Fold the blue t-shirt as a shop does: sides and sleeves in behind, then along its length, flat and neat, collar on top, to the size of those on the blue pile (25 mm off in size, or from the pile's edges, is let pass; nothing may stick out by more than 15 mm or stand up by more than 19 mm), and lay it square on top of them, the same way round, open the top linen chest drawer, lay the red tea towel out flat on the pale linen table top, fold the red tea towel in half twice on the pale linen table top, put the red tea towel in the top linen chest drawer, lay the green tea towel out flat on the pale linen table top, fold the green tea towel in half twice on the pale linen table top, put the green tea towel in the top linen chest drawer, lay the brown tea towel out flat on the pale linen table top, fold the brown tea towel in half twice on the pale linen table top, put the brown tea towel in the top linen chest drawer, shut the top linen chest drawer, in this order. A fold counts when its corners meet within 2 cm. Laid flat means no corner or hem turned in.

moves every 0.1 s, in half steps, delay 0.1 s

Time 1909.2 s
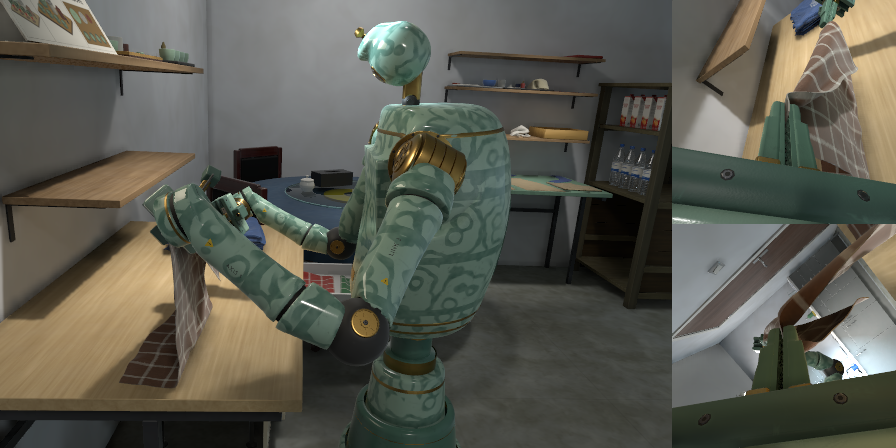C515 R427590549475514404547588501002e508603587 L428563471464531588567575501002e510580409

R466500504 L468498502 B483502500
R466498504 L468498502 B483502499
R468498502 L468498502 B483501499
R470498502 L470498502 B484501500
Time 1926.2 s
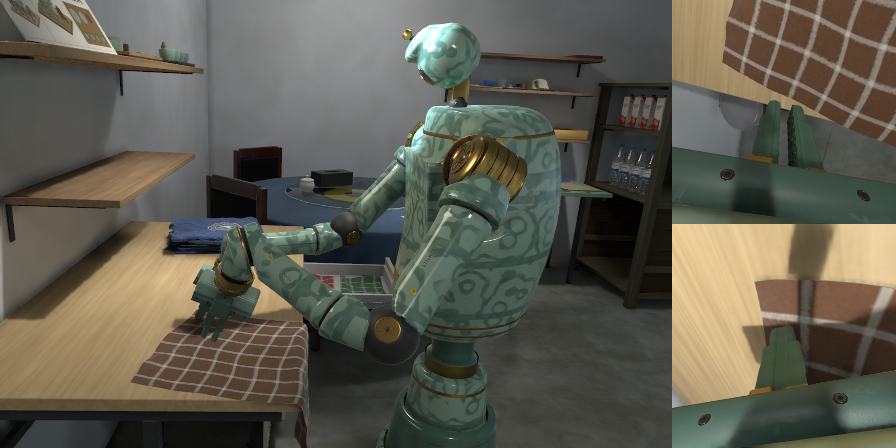C515 R419648550453588499588547502000e511591577 L440620473466593516594534500009e519589431

L423510532479490491491
L422512533479490491500
L438510527483492492500
L469504515
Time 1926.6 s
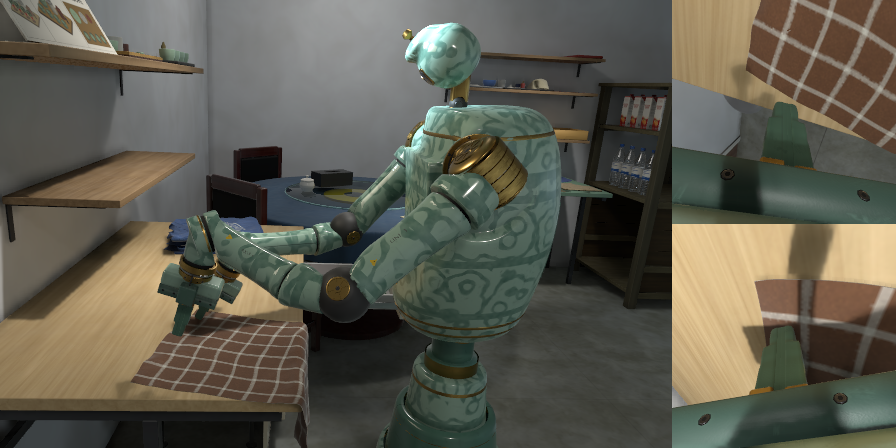C515 R419648550453588499588547502000e511591577 L424622479473596500596527502000e503579448

hold
hold
hold
R500500500
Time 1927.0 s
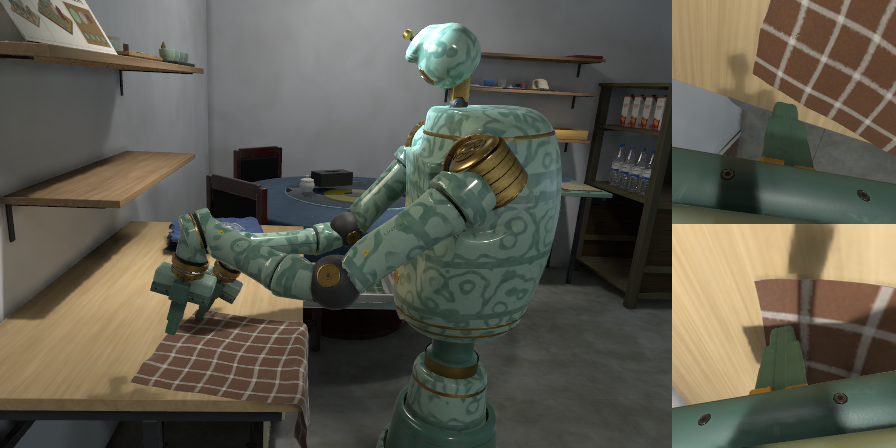C515 R419648550453588499588547502000e511591577 L423622479473596499596527502000e502579449

hold
L500502500
hold
L501500501
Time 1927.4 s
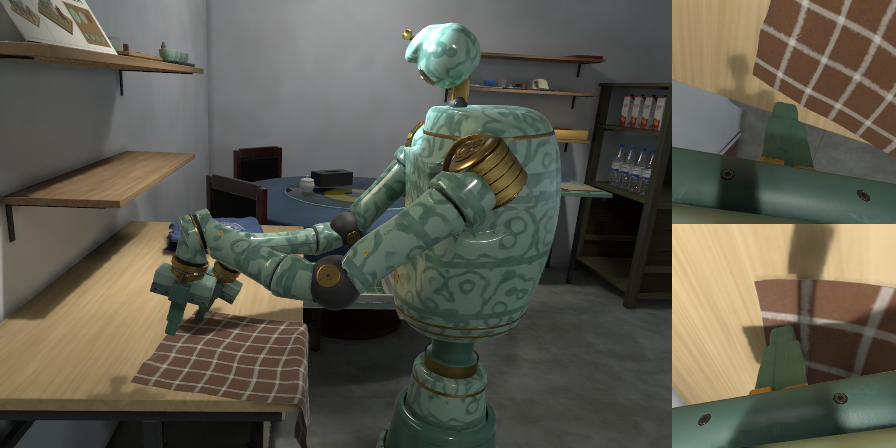C515 R419648550453588499588547502000e511591577 L423623479472596500596528502000e502579449

hold
hold
R501500501 L475524509499500507500
R501502501 L451548520499500513500
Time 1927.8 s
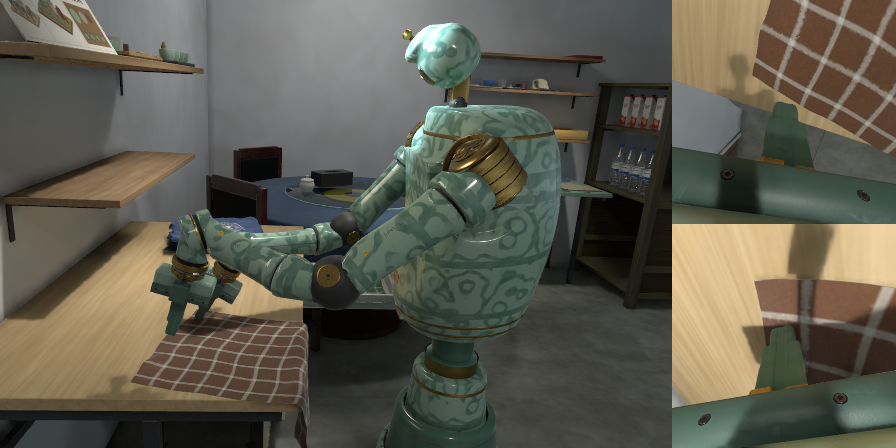C515 R419648550453588499588547502000e511591577 L421624480471596499596529502000e502578450

R500504500 L445556523499500516500
L451552520500500517500
R501502499 L462544514499500518500
L469540512499500518500
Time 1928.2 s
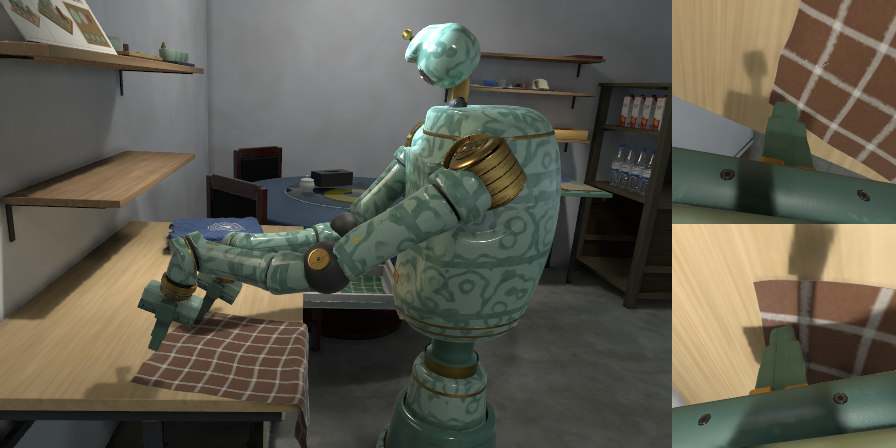C515 R419648550453588499588547502000e511591577 L411636484461592499592539502000e499575458

L479536510500500514500
L486532509500500508500
L492530506500500506500
R501502501 L493526504500500506500
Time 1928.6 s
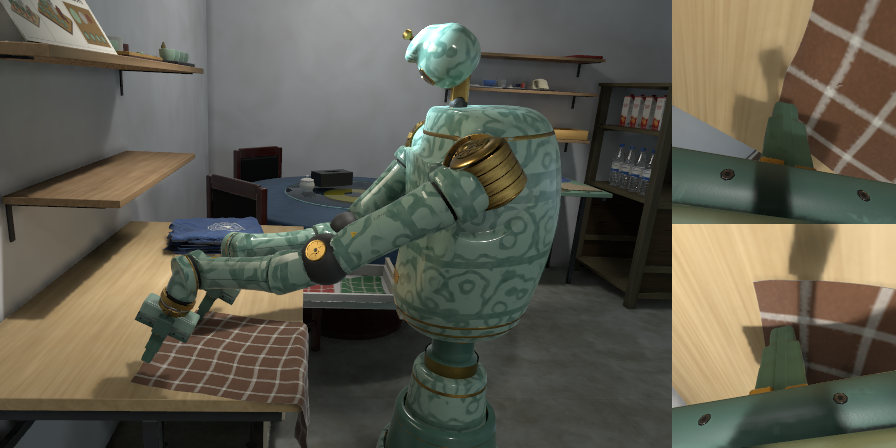C515 R419648550453588499588547502000e511591577 L407643485455589499589545502000e498573464

L496520502
L500518500
L501516501
L500512500
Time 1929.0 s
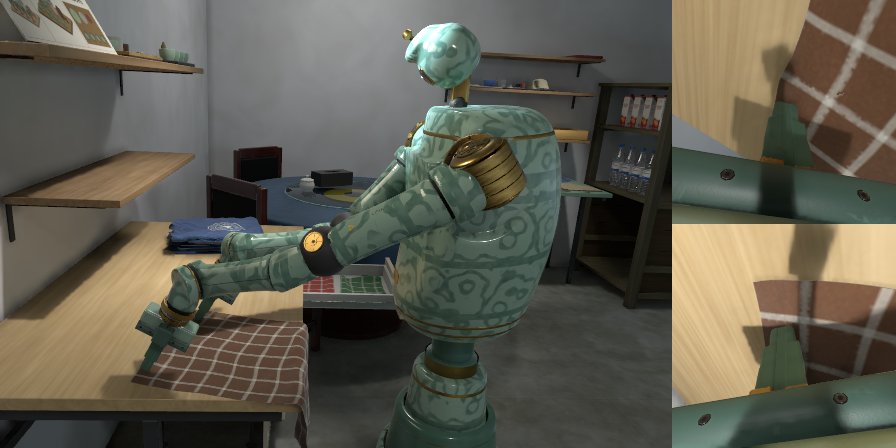C515 R419648550453588499588547502000e511591577 L407648485453588499588547502000e497571469

hold
hold
hold
R493502502 L503504500
R486502500500500500500
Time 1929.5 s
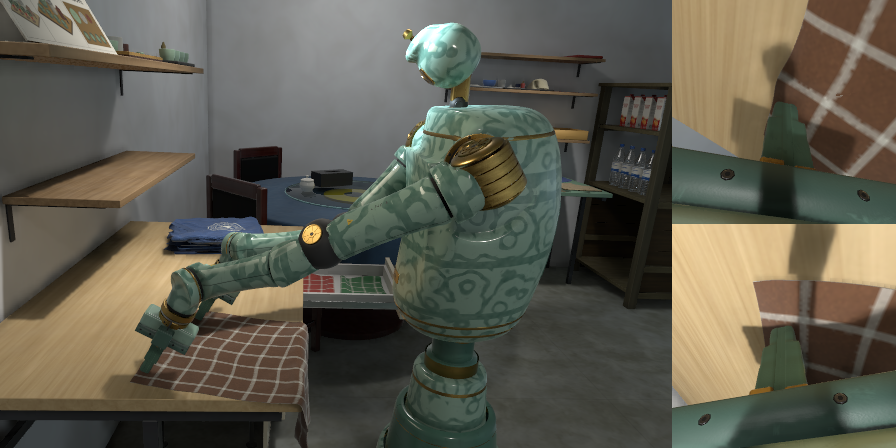C515 R419648550453588499588547502000e511591577 L407648486453588499588547502000e496569471

R480502501 L504504498
R480502501500500503500
R482502502 L504504498
R482502502
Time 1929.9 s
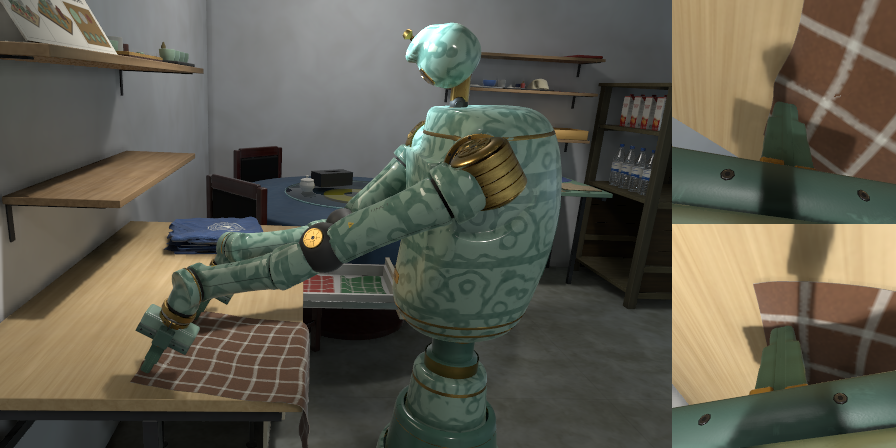C515 R415648550452588499588548502000e507588576 L407648486453588499588547502000e497571469

R480502501 L504504498
R480502501500500503500 L504504498
R480502501 L507504498
R482502502
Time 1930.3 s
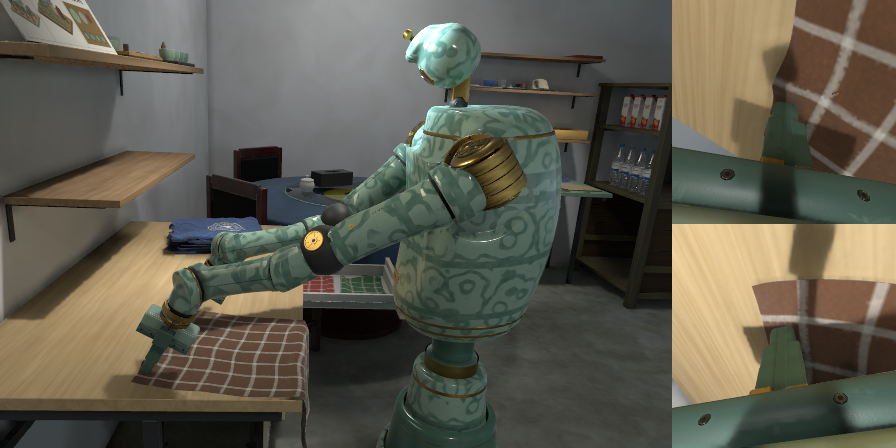C515 R411648550451587499587549502000e504584574 L407648486453588499588547502000e498572467

R480502501
R482502502
R489502500499500501500
hold
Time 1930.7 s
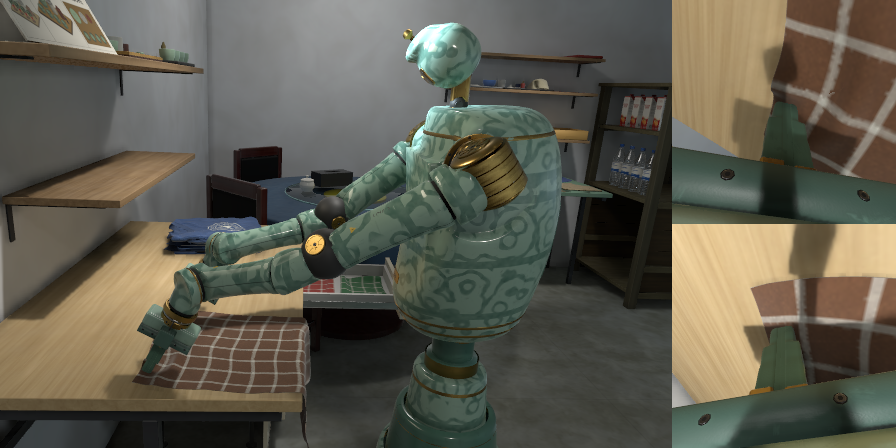C515 R407648550451587499587549502000e500579572 L408648486453588499588547502000e498573467

hold
hold
hold
B502501500
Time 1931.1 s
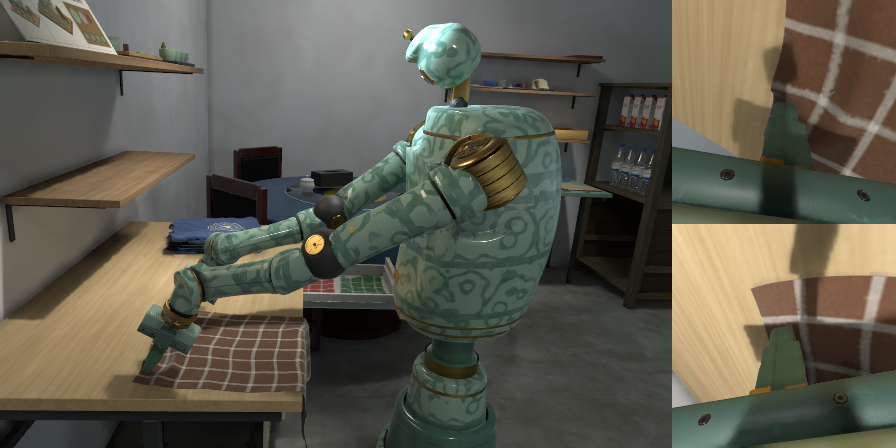C515 R407648550450587499587550501000e500579572 L408648486453588499588547502000e498573467

B506501500
L503504497 B509501500
B511502500
B513503500
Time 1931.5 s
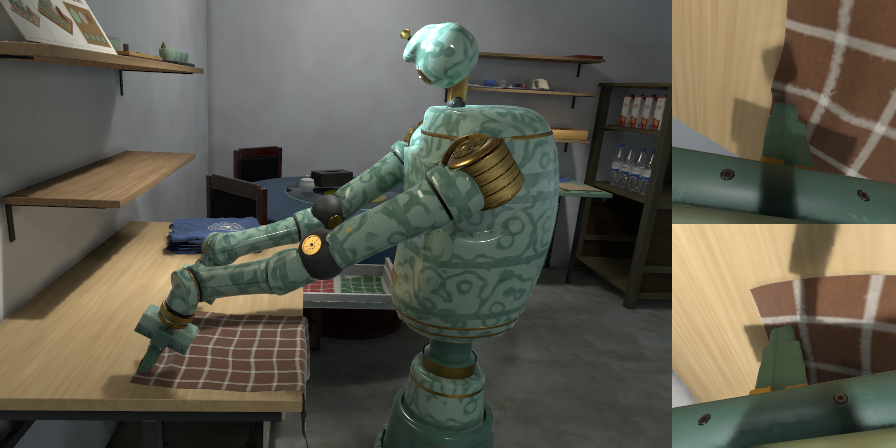C515 R404648550450587499587550501000e497579571 L405648485453588499588547502000e495573466

B516503500
B519504500
L499504499500500500500 B520504500
B522504499
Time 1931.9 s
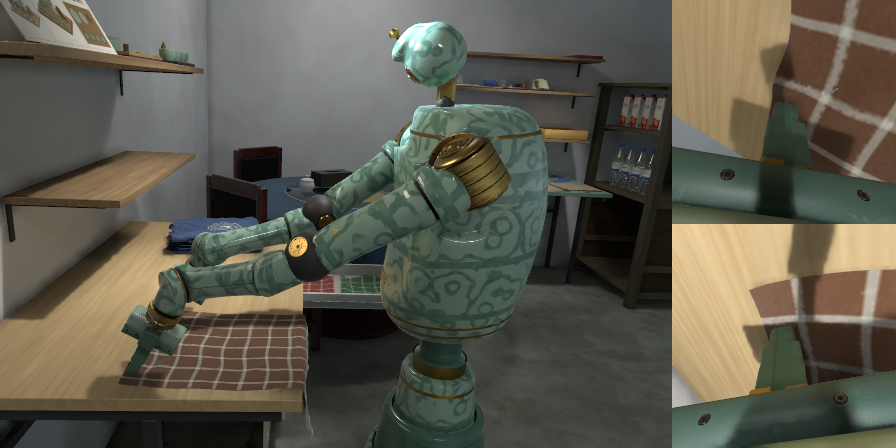C515 R397648548450587499587550501000e489579569 L398648483453588499588547502000e487573464

B523504499
B524505500
B524505500
B525505500
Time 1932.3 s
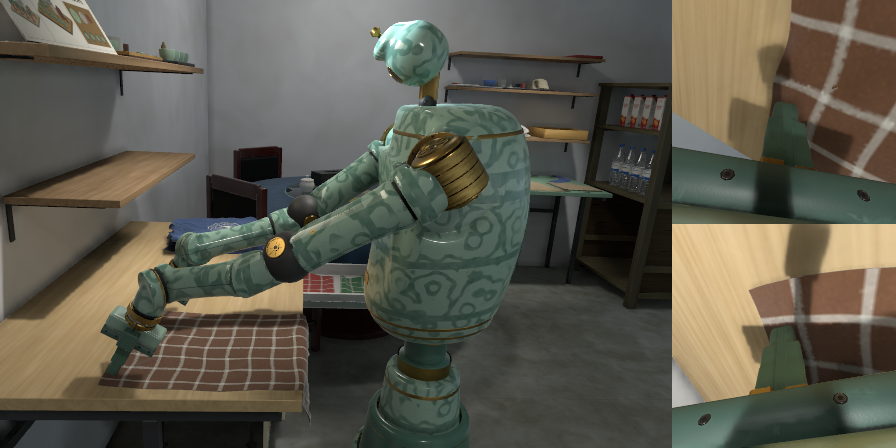C515 R387648546450587499587550501000e479579567 L388648482453588499588547502000e477573462

B525505500
B525505500
B524504500
B523504500
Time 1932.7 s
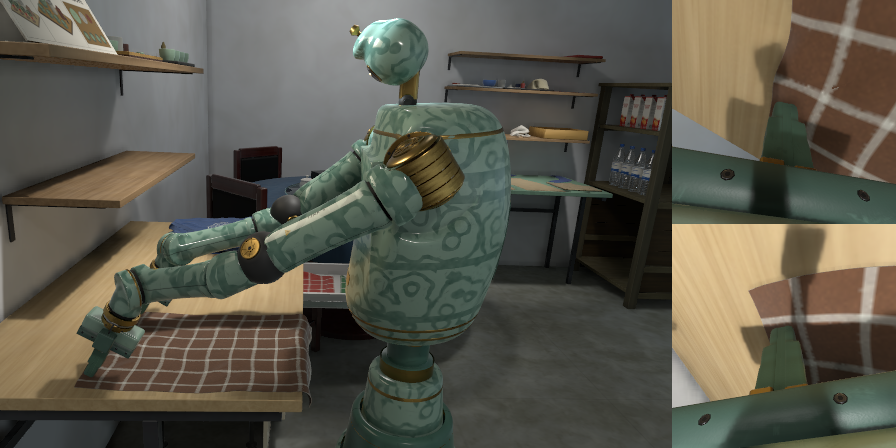C515 R377648544450587499587550501000e469579565 L378648479453588499588547502000e467573460

B521504499
B519504499
B517503500
B516503500
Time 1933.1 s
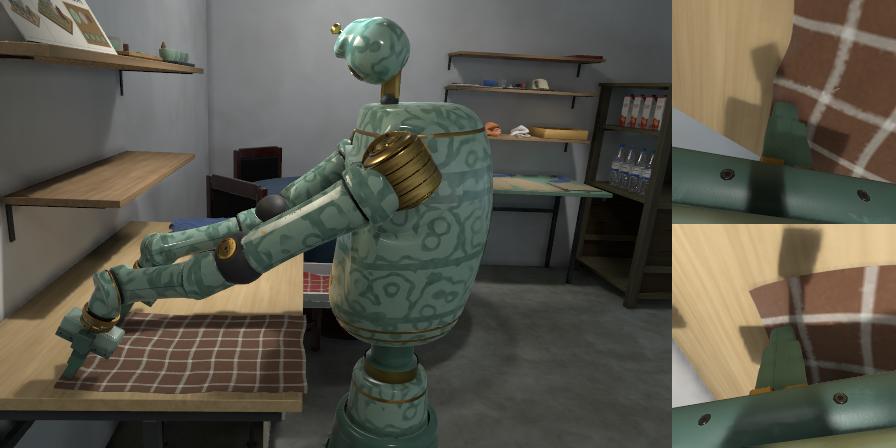C515 R368648542450587499587550501000e461579564 L369648478453588499588547502000e458573458

B513503500
B510502500
B507501500
B504501500
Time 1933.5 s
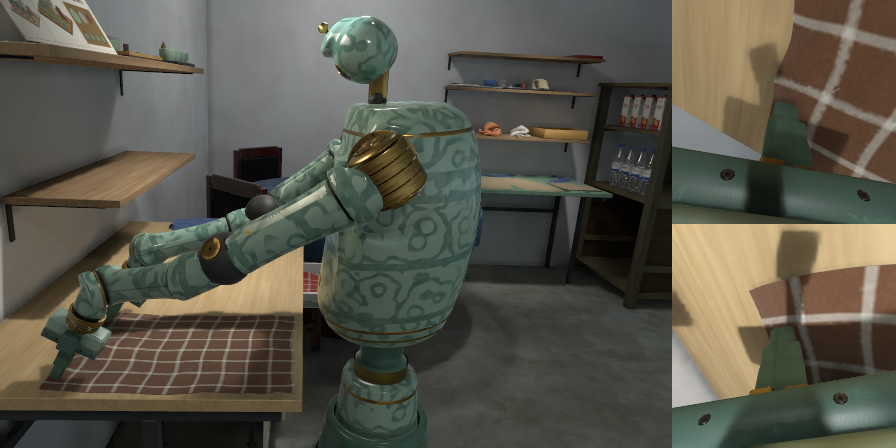C515 R363648541450587499587550501000e456579563 L364648477453588499588547502000e454573457

hold
hold
R500492500 L501494499
R500484500 L501486499
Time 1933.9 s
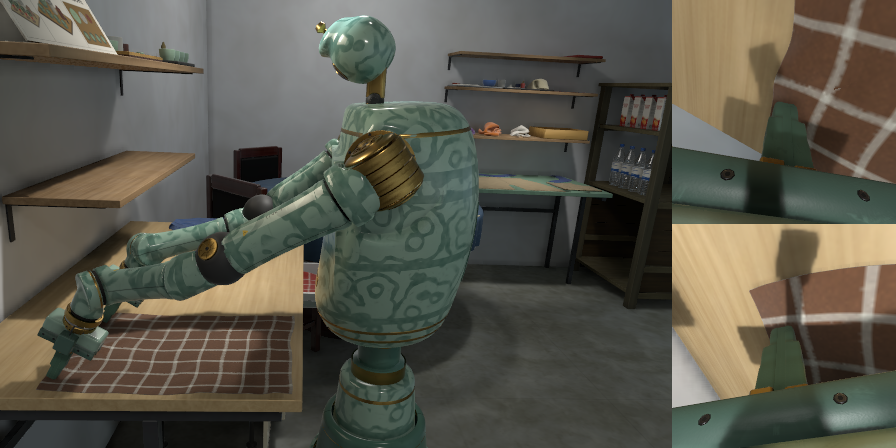C515 R363648541450587499587550501000e456579563 L363648477453588499588547502000e454574456

R503476500 L504478498
R506470500500498500510 L508474497501500499510
R508464500501498496500 L510466498501500496500
R513460501501500490510 L513460498500500492510
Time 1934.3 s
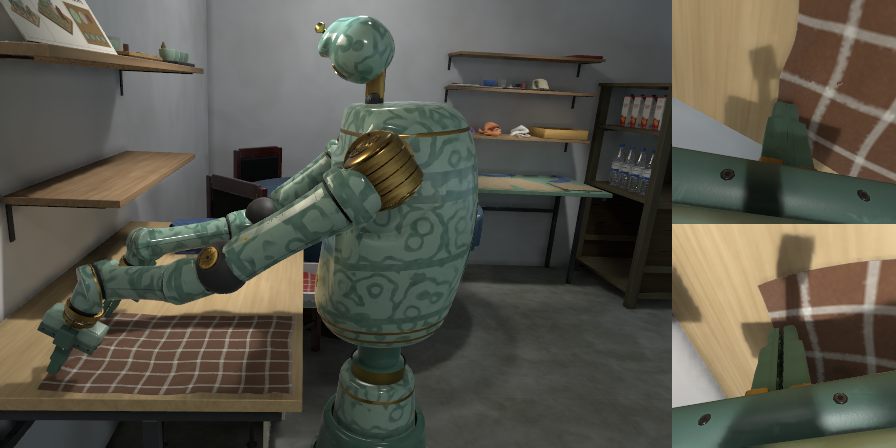C515 R363643541450587499587550502010e458582565 L364643476454589499589546502010e455576451

R517452502501500487500 L518454498500500492500
R520448502501500487510 L523450499500500492510
R524446501500500486500 L525446499501500490500
R527448501500502486510 L527446498500500489510
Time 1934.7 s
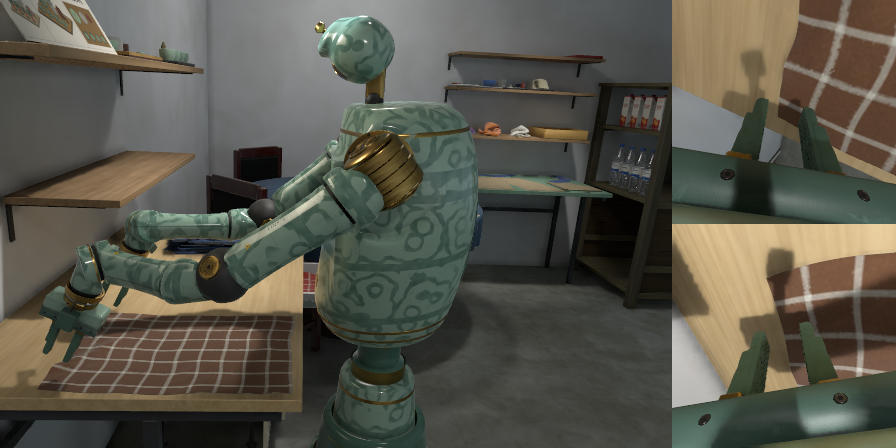C515 R367633541458591499591542502030e458582565 L368633476459591499591541502030e456578446

R530452501501500487500 L530450498500500489500
R533454501500500489510 L533454501500500489510
R537454502500500489500 L535456500500500489500
R540456502501500487510 L538456500501500487510
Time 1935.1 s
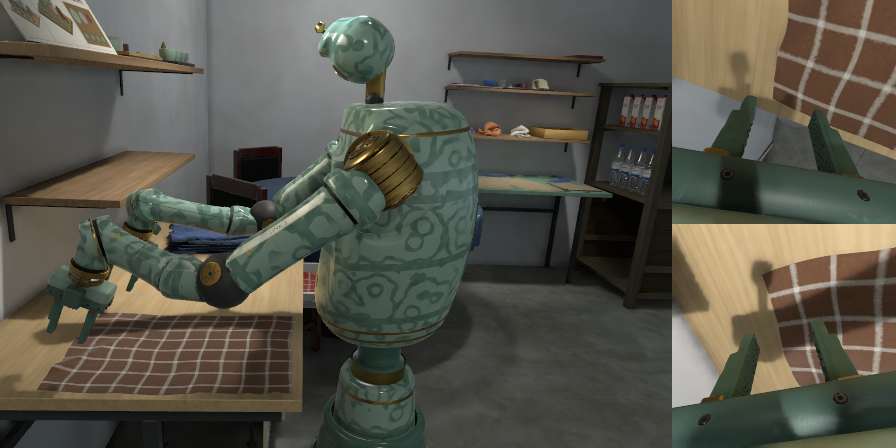C515 R373623542466594499594534502050e460584564 L374623476466594499594534502050e457579444

R542458502501500487500 L542456499501500487500
R547458500501500487510 L547458497500500489510
R551458502501502487500 L551460499498500487500
R555458500500502489510 L554458499500500486510
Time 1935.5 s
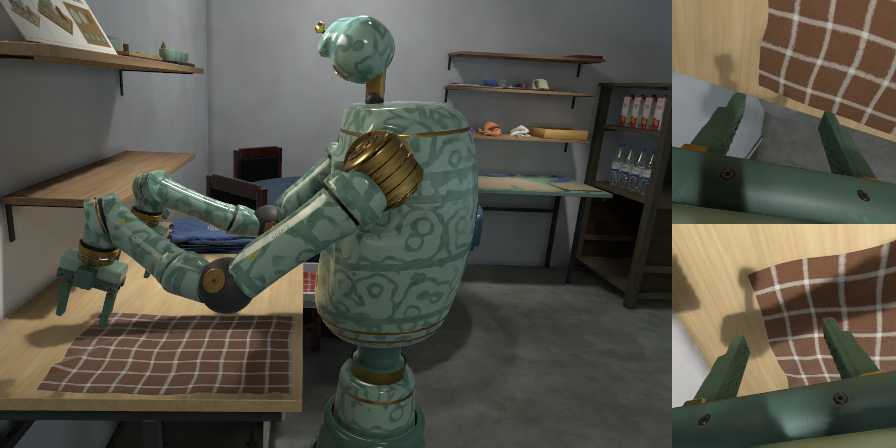C515 R382613542474597499596526502070e462586559 L383614475473596500596527502070e459581443

R558460500501500487500 L557458501500500486500
R557464501501500487500 L555462500500500489500e502502486
R537478499e508500477 L535476500e498494482
Re494502527
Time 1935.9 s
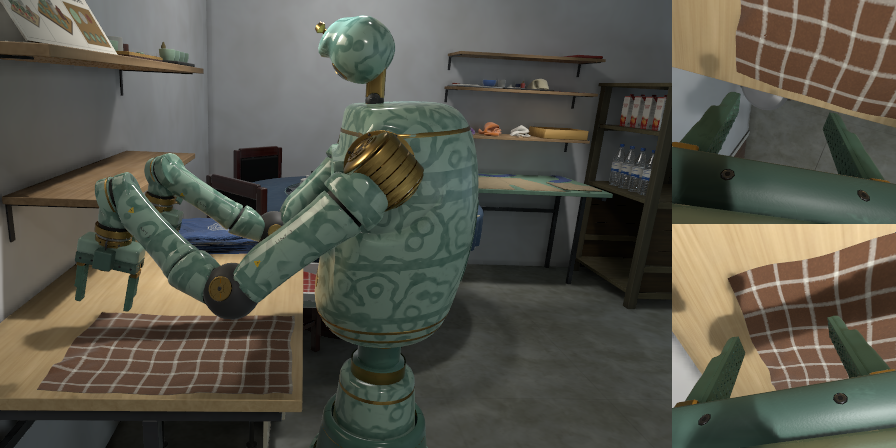C515 R393605542481598499598519502080e466587550 L394605475480598500598520502080e460582440

R501500501500500497500e485502557 L501500501500500497500
R500500500e480500564
Re479494571
Re478486578
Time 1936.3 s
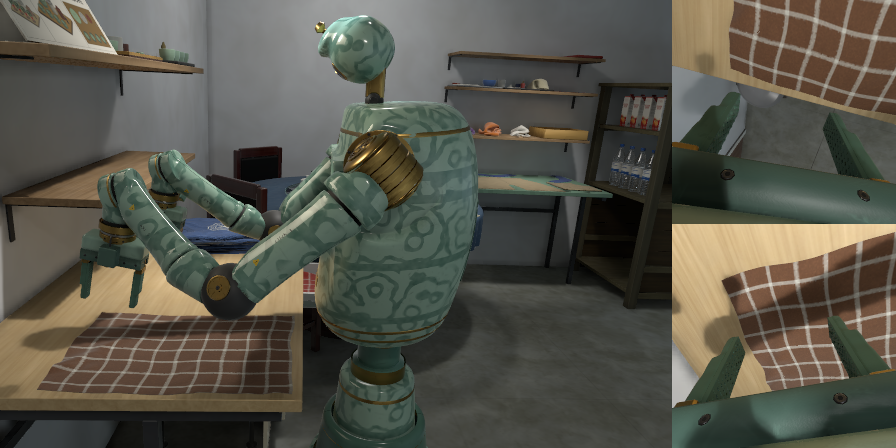C515 R393605543482598500598518502080e463587563 L395605475482598500598518502080e460582440

R501498499e475478584 L501498501
R501500499499498499500e474470583
R501500499e474460580
Re475452576
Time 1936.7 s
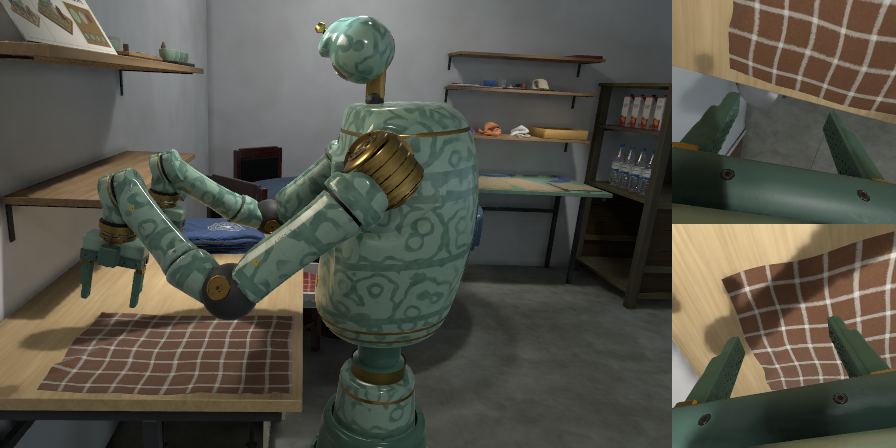C515 R393605542482598500598518502080e457581580 L395605475482598500598518502080e460581440

Re475448567
R503500497e475442561
R507498498499500499510e479440554 L504496501500500500510
R528484502497500494500e488452544 L525482499500500494500e495486470
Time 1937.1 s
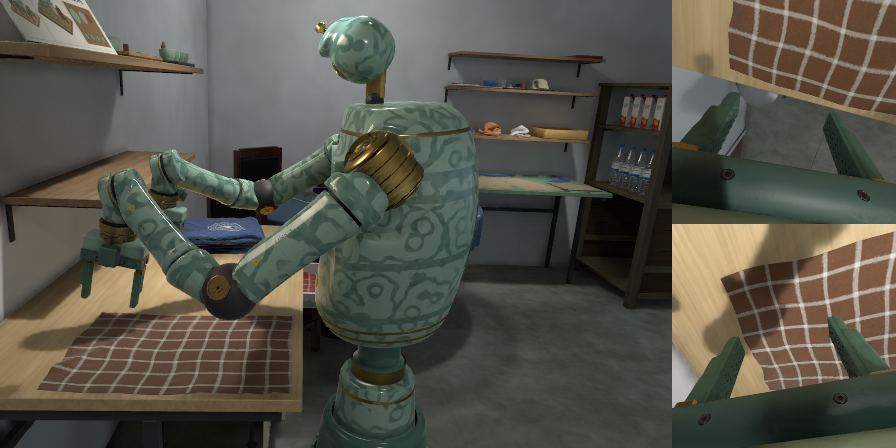C515 R394605542482598501598518502080e453569592 L395605475482598500598518502080e460581440

R550472503498500490500 L548472499500500492500e487468441
R541476500 L540478496
L518492498501500496500
hold
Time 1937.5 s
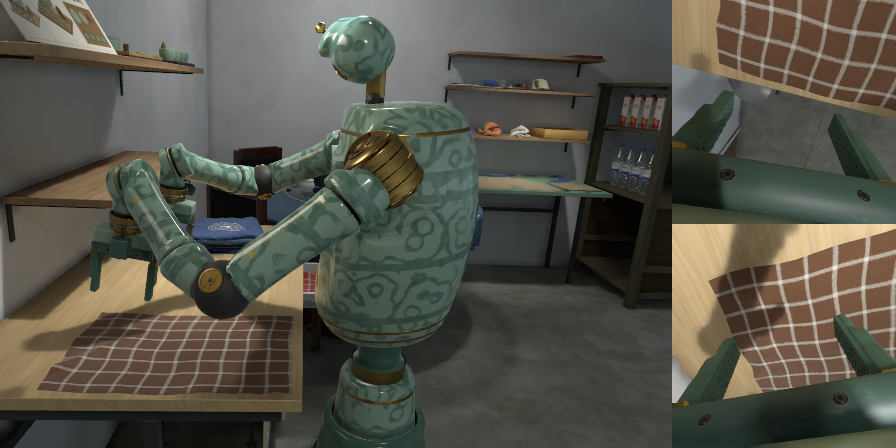C515 R401601543485599500599515502090e452565598 L402601475485599500599515502090e458577432

hold
hold
hold
L501498499
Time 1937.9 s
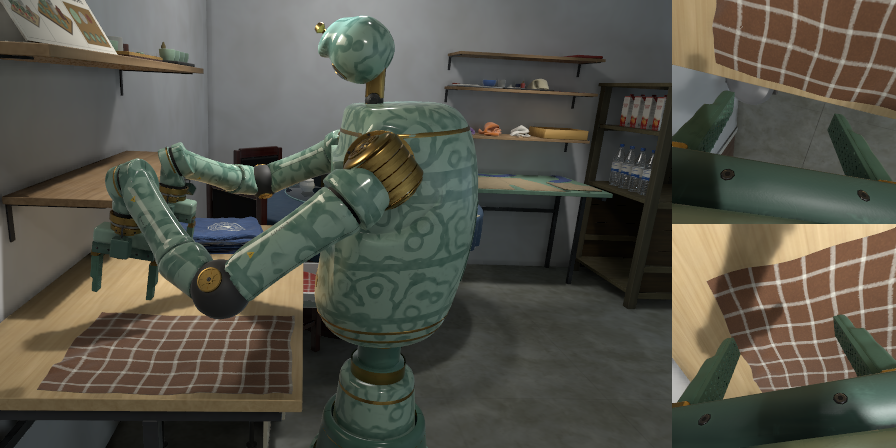C515 R401601543486599500599514502090e452565597 L402601475486599500599514502090e458577432

hold
B493500500
B481500500
R507496501500500500500 B468499500
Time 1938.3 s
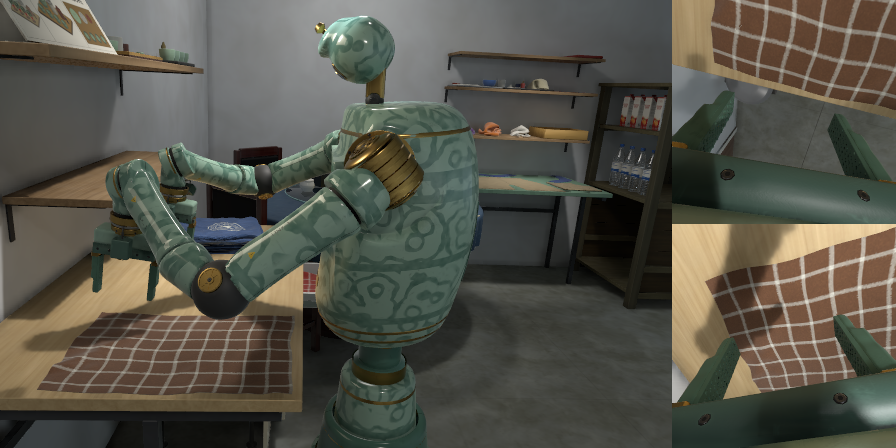C515 R403602543486599500599514502090e455565597 L405602475487599500599513502090e462577432

B456499501
B446499501
B440499501
B437499501
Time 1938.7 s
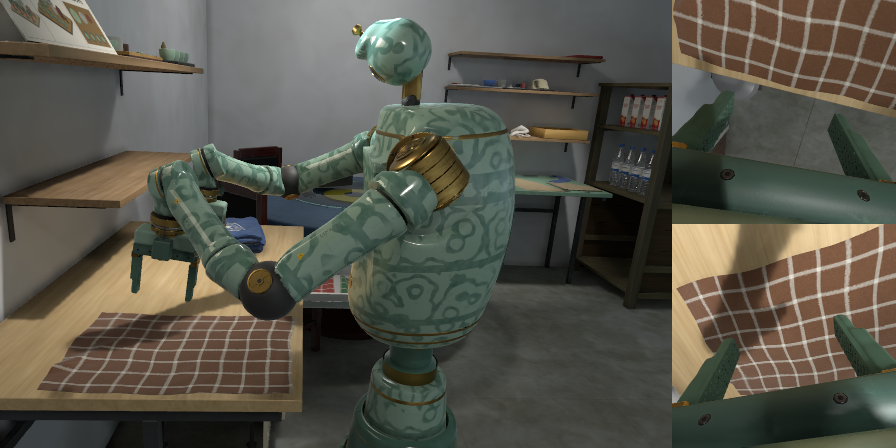C515 R426601543486599500599514502090e477565598 L427601476486599500599514502090e484577433

B438499501
B441498500
B448499500
B459499501
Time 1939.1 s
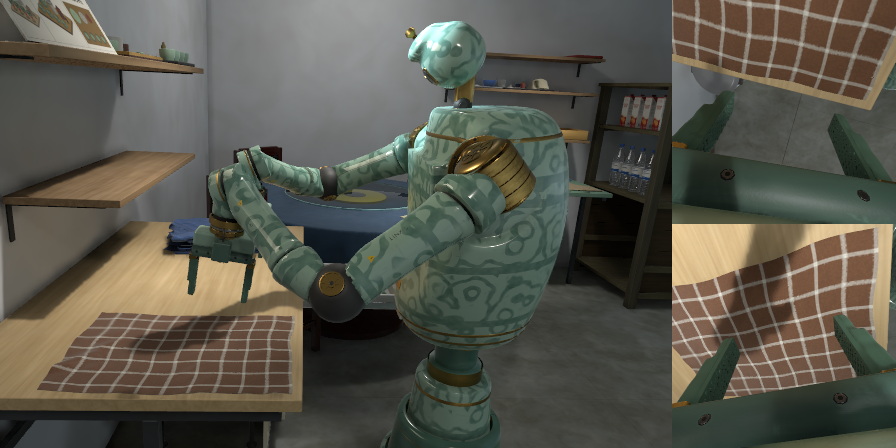C515 R451601544486599500599514502090e501565599 L452601477486599500599514502090e508577433

B470499501
B484500500
hold
hold
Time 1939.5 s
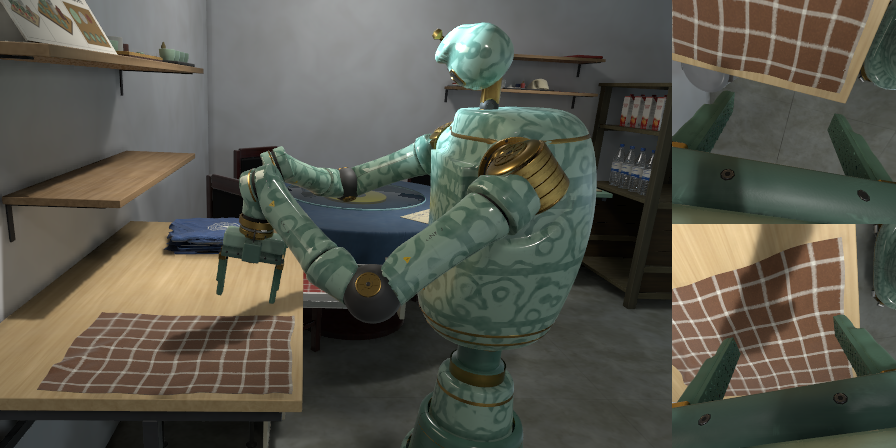C515 R459601544486599500599514502090e510565599 L460601477486599500599514503090e517577434

R499500499
hold
hold
hold
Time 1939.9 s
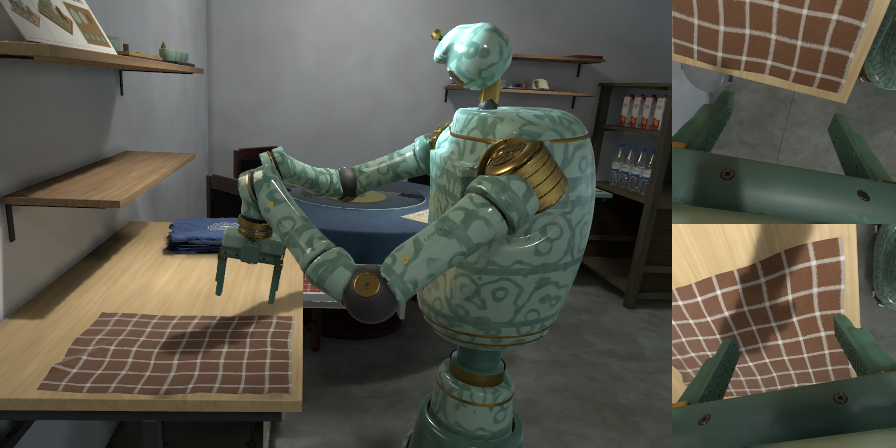C515 R459601544486599500599514502090e509565599 L460601477486599500599514503090e517577434

R500504500 L500504500
R500524506500500497500 L501524501500500497500e503504497
R502546510500500494500 L500548503500500494500e504504493
R500560511501500493500 L499558501501500493500e506506497
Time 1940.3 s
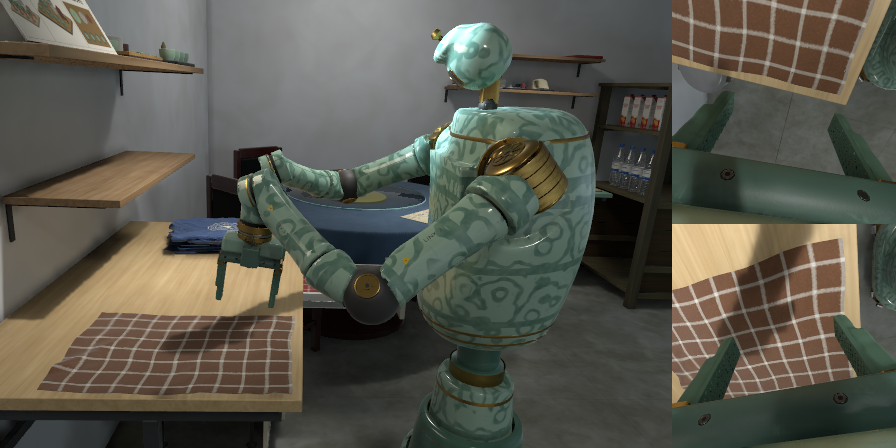C515 R458606545488599500599512502090e511568599 L460606477489599500599511503090e517578433

R497560511501500493500 L499560501501500493500e510514507
R499560513498500493500 L500560503500500494500
R500560514498500493500 L502560504500500494500
R500562514500500494500 L500560503498502493500
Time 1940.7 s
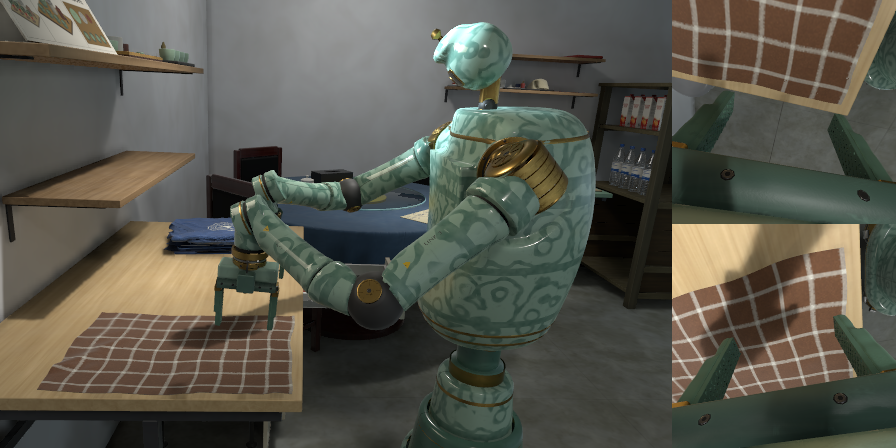C515 R458619548494600500600506502090e514573597 L460619478494600500600506503090e519581436

R500560511501500493500 L500560503500500492500
R499558510501502493500 L500558503501500493500
R499554510500502494500 L500554503501500496500
R502534507 L500534503500500497500
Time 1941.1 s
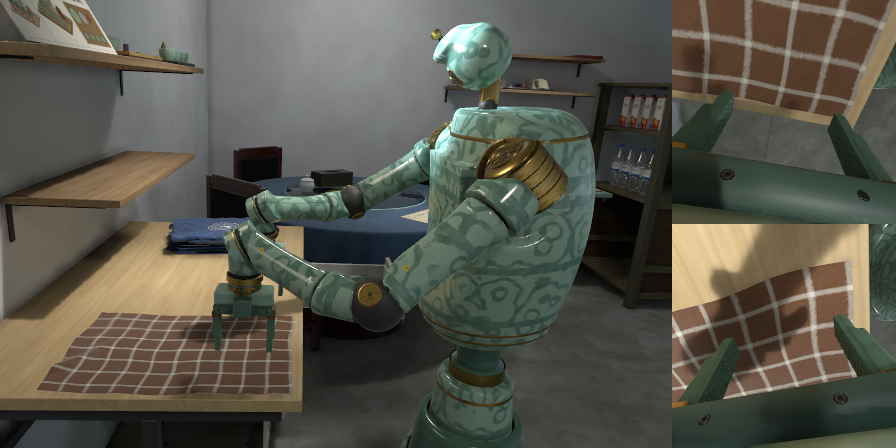C515 R458632550500600500600500502090e515577594 L459632478500600500600500502090e520583440

L501512501
hold
R500498500
hold
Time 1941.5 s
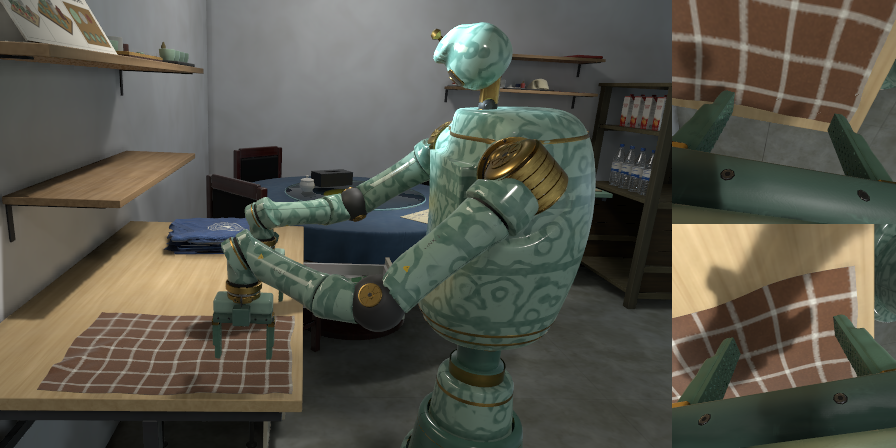C515 R458634551500600500600500502090e516578595 L459634478500600500600500502090e520584440

hold
L501498499
hold
hold
L500498500
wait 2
R501518499 L500518500
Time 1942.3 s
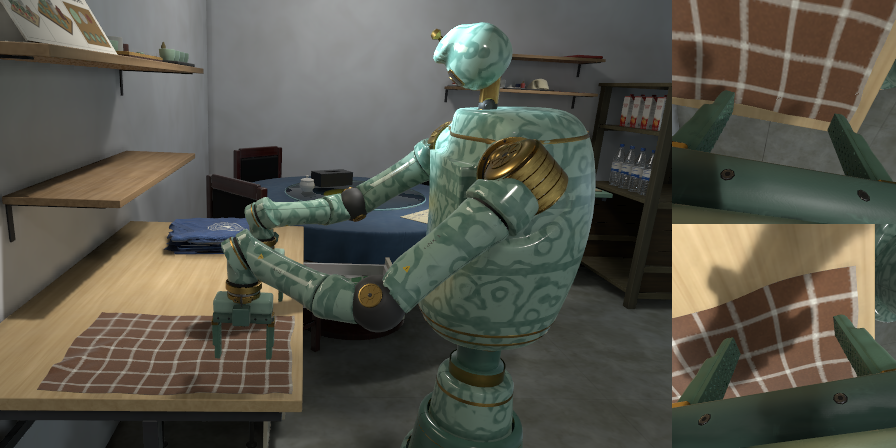C515 R458634551500600500600500502090e516578595 L459633478500600500600500502090e520583440

R501538499 L500538500
R500546500 L503546500
R500540500 L501538501
R501532501 L501532501
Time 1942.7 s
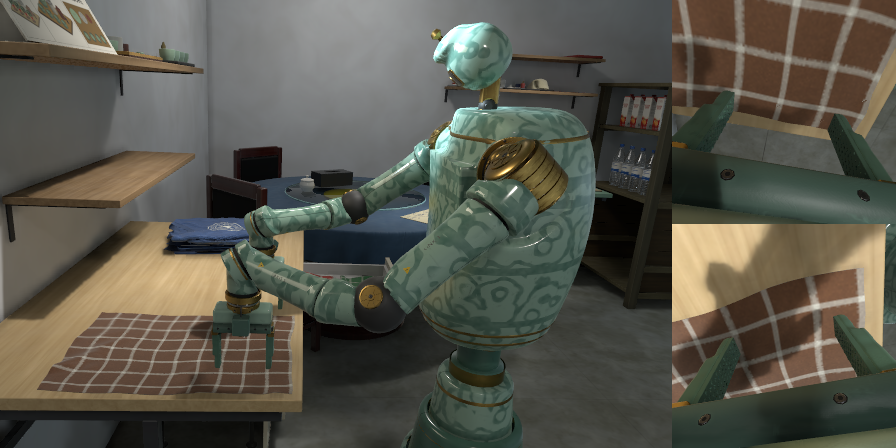C515 R458641551500600500600500502090e517580592 L459641478500600500600500502090e521585442

R501526501 L501526499
R501522501 L501520499
R501518499 L500516500
R500514500 L500512500
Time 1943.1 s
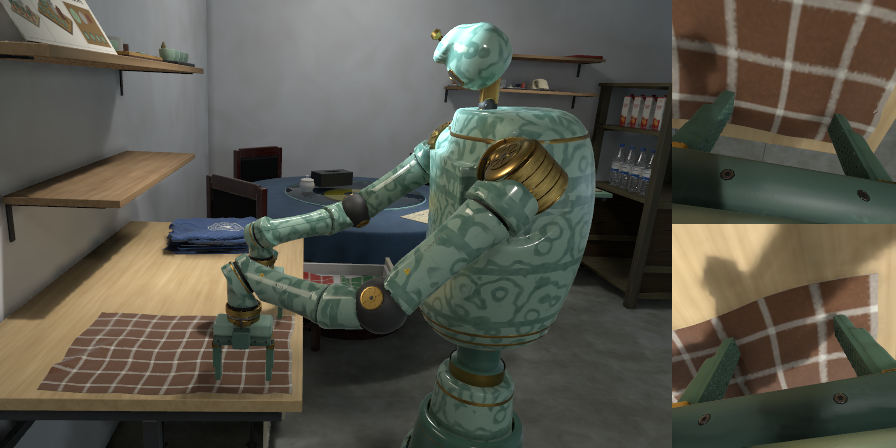C515 R458647551500600500600500502090e518582591 L460646478500600500600500502090e522586443

R500512500 L500510500
R501508499 L501508501
R501504499
L500502500
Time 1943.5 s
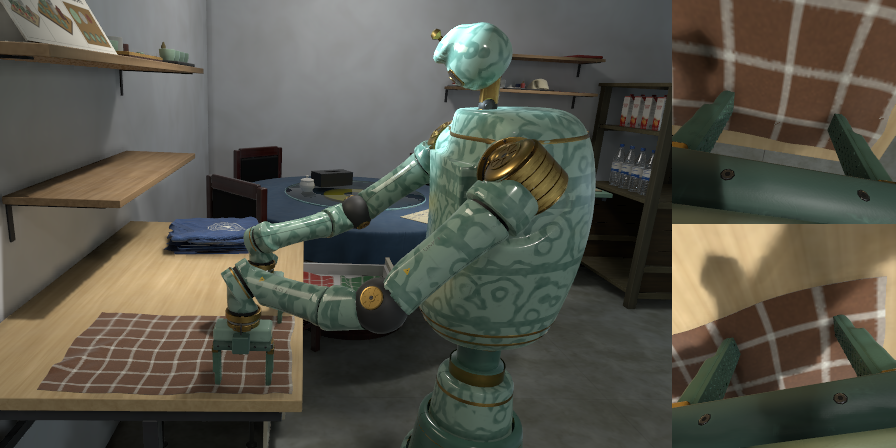C515 R458649551500600500600500502090e518582590 L460649478500600500600500502090e522586443

hold
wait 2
R503504500 L503500500
L504502498
R508504500 L508502500
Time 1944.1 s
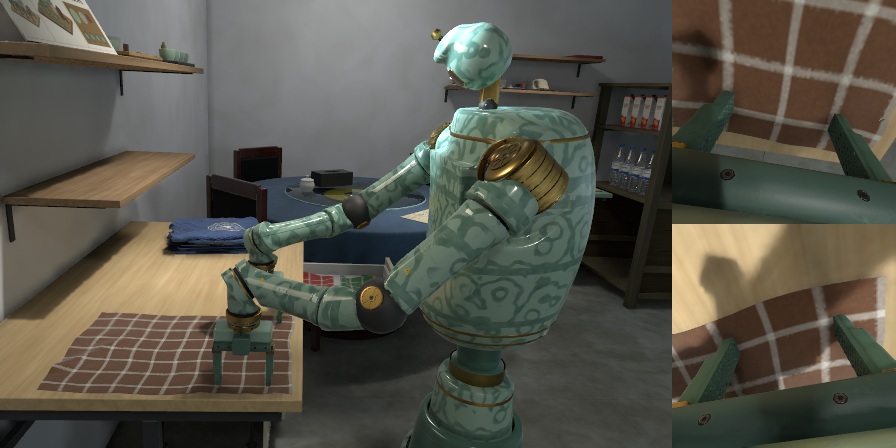C515 R458649551500600500600500502090e518582590 L460649478500600500600500502090e522586443

R514504500 L514502500
R518504501 L517502500
R518504501 L517502500
R518504501 L517502500
